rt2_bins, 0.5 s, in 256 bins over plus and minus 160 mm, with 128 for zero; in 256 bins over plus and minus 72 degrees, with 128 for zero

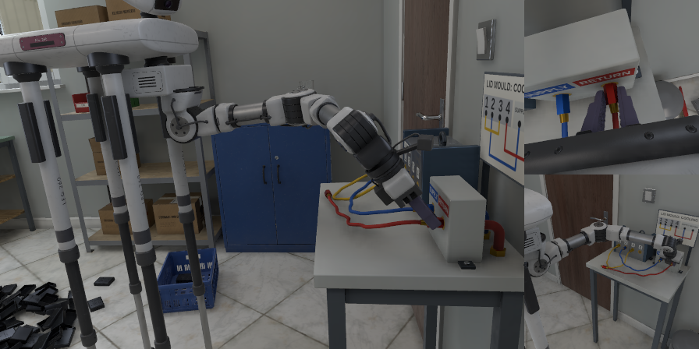R 868 -375 73, 62 2 -79, 3 -100 0, 18. Base. Camera 719 -1110 380, -22 94 -27, 98 20 -8

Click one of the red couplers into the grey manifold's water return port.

0 132 129 129 128 128 128 254 128 128 128
